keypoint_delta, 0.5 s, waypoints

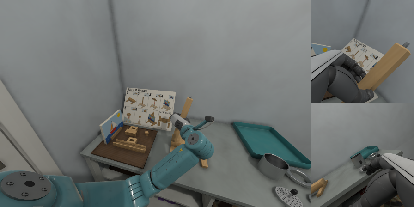R 411 451 -35, -51 27 82, 83 -9 54, 96, tips 15 -12 123, 21 106 124, 4 106 125. L 143 306 458, 44 36 82, 84 16 -52, 24, tips 14 -26 124, 20 -65 125, 4 -66 125. Base. Head 38 26. Camera 535, 0 44 90, 100 0 0

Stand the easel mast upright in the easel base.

R500500500 L567526493466447538485460512t503473491i500519493m501509496 B500500500 E499500
